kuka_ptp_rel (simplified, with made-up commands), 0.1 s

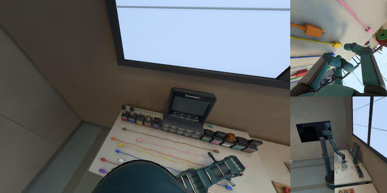R joints 82 31 58 1 -90 31, 112 -540 43, -24 -57 -79, -31 -73 62, 37, tips 0 30 106, 22 13 153, -22 13 153. Torso joints 830. Base. Head -8 45. Camera 110 -12 848, 70 -10 -71, -14 -99 0

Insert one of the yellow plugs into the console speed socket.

PTP_REL {A1 -0.03, A2 0.69, A3 -3.12, A4 0.01, A5 2.43, A6 -0.03}
GRIP(36.6)
